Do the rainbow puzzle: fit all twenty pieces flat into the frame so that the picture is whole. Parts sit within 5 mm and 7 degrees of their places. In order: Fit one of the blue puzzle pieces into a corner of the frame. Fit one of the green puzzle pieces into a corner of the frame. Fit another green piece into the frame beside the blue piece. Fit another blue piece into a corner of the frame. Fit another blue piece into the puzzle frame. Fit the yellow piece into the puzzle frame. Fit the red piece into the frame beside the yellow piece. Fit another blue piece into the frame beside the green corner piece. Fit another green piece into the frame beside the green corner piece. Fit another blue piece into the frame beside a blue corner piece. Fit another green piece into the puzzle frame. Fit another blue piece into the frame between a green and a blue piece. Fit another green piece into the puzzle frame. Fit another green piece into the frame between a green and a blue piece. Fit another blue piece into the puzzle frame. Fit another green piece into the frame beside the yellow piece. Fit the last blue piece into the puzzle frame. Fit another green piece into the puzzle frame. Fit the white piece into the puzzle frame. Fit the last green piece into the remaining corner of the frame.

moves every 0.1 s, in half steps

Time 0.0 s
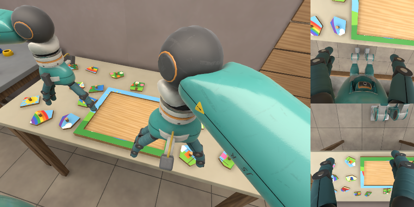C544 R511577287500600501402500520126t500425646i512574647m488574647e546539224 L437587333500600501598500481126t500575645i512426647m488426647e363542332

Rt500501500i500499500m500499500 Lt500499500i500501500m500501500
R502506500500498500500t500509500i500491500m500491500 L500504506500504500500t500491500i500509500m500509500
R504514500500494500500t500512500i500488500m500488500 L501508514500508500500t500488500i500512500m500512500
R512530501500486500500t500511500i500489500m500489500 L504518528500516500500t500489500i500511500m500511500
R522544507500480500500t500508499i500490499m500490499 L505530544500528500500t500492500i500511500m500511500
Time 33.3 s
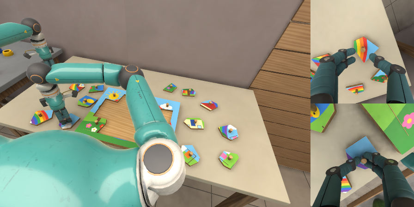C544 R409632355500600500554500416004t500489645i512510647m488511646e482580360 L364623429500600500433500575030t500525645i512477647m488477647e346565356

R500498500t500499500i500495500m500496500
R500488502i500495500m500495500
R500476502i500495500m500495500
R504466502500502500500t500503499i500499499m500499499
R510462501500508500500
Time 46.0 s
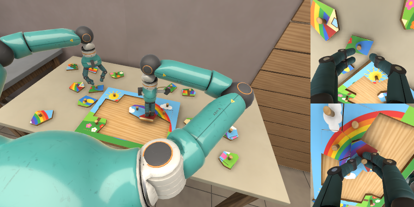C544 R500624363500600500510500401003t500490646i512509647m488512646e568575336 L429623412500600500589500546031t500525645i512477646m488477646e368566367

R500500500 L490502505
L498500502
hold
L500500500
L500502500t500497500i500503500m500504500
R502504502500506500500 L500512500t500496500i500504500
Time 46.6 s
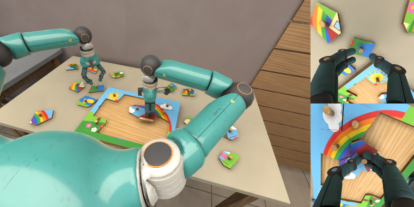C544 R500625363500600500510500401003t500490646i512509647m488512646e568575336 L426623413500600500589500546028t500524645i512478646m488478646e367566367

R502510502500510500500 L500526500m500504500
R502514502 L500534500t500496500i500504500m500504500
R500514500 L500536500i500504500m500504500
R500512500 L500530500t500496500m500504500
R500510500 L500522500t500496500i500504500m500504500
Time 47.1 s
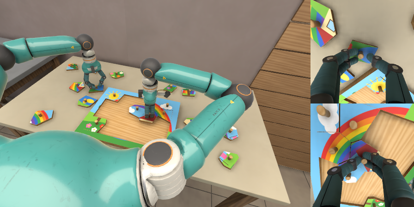C544 R500628363500600500506500400003t500490646i512509647m488512646e569577336 L426631413500600500589500546017t500518645i512483646m488484646e367570367

R500508502 L500512500i500504500m500504500
R500506504 Lt500496500m500504500
R500504504 Li500504500m500504500
R500504502 Lt500496500i500504500m500505500
Rt500502499m500499500 Lt500496500i500504500m500505500
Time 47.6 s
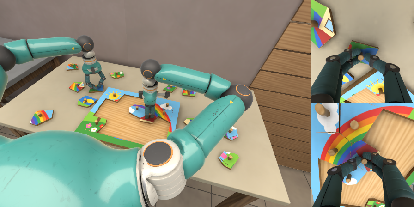C544 R501629364500600500506500400003t500490646i512509647m488512646e569577336 L426633413500600500589500546006t500513645i512489646m488490647e367570367

Li500504500m500505500
Lt500501500i500504500m500505500
Lt500501500i500499500m500501500
Rt500501500 Lt500499500i500499500
Rt500501500i500499500m500499500 L500490500t500497500i500500499
R498500500t500499500i500501500m500501500 L500478500i500501500
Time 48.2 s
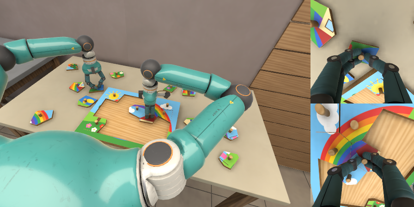C544 R501629364500600500506500400003t500491645i512509647m488512646e569577336 L426632413500600499589500546003t500512645i512490646m488492647e367570367

Rt500497500i500503500m500503500 L502466496
Rt500496500i500504500m500504500 L505460488502502500500m500502499
R500496500t500495500i500505500m500505500 L514460471502506500500e496474492
R500490500t500486500i500514500m500511500 L521466453500510500500e496474492
R502480502t500488500i500512500m500508500e498484498 L532476430498514500500e496476492
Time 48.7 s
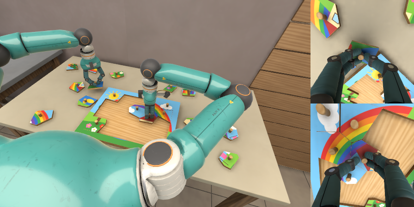C544 R500629364500600500506500400016t500484645i512515647m488518646e569577336 L429622407500600501590500543003t500511646i512490647m488493647e366564366

R504472506t500492500i500508500m500505500 L543486409498518500500
R517470515 L550492395500522500500i500502499
R534474528 L553498389500524500500
R553480547 L555500386500524500500
R570490564 L555500384498524500500e534484506
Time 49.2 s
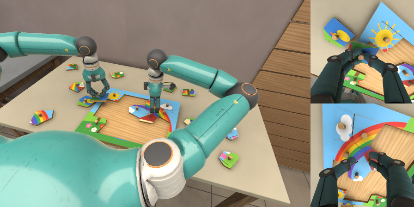C544 R507622370500600500506500400030t500476645i512523647m488523647e571574333 L442620379500600501597500524002t500511646i512490646m488493646e368561365

R583496573 L555500384498524500500e547482507
R587500579 L553500387498522500500m500499500e553480507
R589502581 L550500395498520500500
R589502581 L542502407498520500500
R591502581 L534508428498516498500
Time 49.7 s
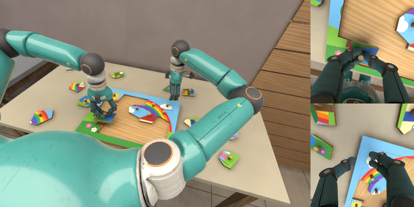C544 R531621391499600500506500400030t500476645i512523647m488523647e573575331 L455621350499600501600501503003t500511646i512490646m488492646e383556367

R589502581 L525514448500510498500
R583502577 L514520469500506500500
R574502572502498498500 L507524484498504500500
R562502558 L504516494
R547500545
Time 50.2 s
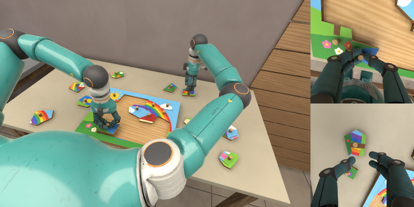C544 R553622409499600499507500400030t500476645i512523647m488523647e567577338 L459625342500600500600500497003t500511646i512490646m488492647e389558368

R532502530
R519504519
hold
hold
hold
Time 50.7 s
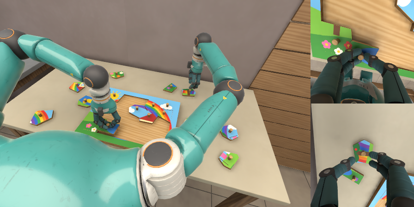C544 R558622414500600500507500400030t500476645i512523647m488523647e564577341 L459625342500600500600500497003t500511646i512490646m488492647e389558368

R500500500 Lt500499499m500501500
R500502500t500504500i500495500m500496500
R500514500t500505500m500495500 L500504500500498500500
R498526500t500505500i500495500m500495500 L502510500500498502500
R498534500t500505500i500494500m500495500 L502514500500498502500
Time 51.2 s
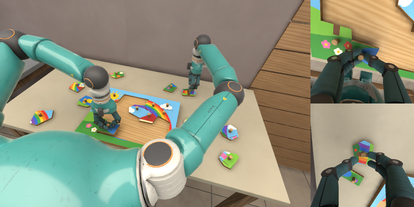C544 R558625414500600500507500400022t500480645i512519647m488519647e565578341 L459626342500600500600500498003t500511645i512490646m488492647e390558368

R500536500t500505500i500495500m500495500 L500514500
R500532500t500505500i500494500m500495500 L498512500
R500524500t500505500i500494500m500495500 L500510500
R500512500t500505500i500494500m500495500 L498508498
Rt500505500i500494500m500495500 L496506498
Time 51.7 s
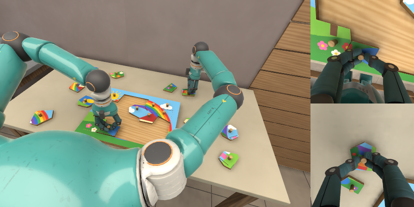C544 R558632414500600500507500400007t500488645i512511647m488512647e565581340 L459629341499600500600501499003t500511645i512490646m488492647e390560369

Rt500505500i500494500m500495500 L496504498
Rt500500499i500495500m500498500 L500504500
Rt500501499i500499499m500499499 L500502500
hold
hold
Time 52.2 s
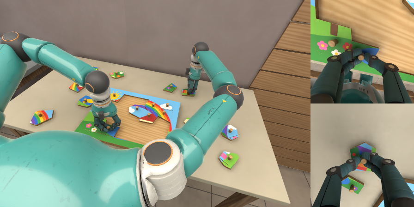C544 R558632414500600500507500400003t500489645i512507647m488510647e565581340 L459630341499600500600501499002t500511645i512491646m488493647e390560369

L500502500
R500498500 Li500501500
R500488500 Lt500499500i500501500
R498476500 L498502500t500501500i500499500m500499500
R496466498 Lt500503500i500498500m500498500
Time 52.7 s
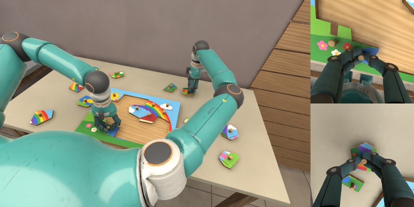C544 R558630414500600500507500400003t500489645i512508647m488510646e565580341 L459630341499600500600501499003t500512645i512491646m488493647e390560369

R488460495e498476500 Lt500504500i500496500m500496500
R471460488500502500500 L500498500t500505500i500495500m500494500
R453466479 L500490500t500514500i500487500m500484500
R430478468498502500500 L498480500t500510500i500489500m500487500
R411486459498504500500 L494472502t500506500
